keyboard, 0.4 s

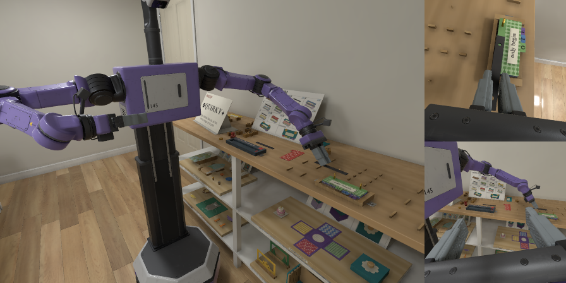R -242 178 693, 73 7 68, 68 -23 -70, 94. L 430 425 849, 35 76 -55, -85 0 -53, 15. Base. Camera 505, -2 35 94, 100 5 0

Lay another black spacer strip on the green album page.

L> a5 s55 x15
